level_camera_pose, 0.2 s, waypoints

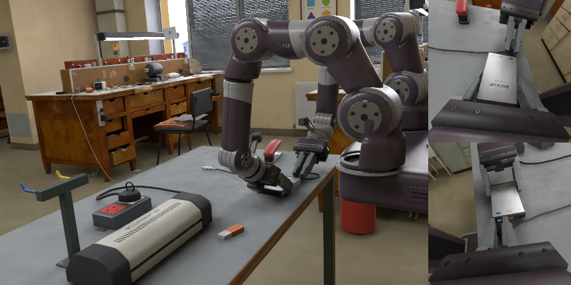R 228 376 1147, -52 55 -65, -78 0 62, 15. L 145 380 1077, 51 57 64, 79 0 -62, 75. Base. Camera 1220, -2 22 97, 100 7 0
R557594537448555435422500562015 L536595519551557564579500438075 B500500500

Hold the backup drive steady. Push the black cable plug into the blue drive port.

R556594535448554434422500562000 L537595520550557565579500439064
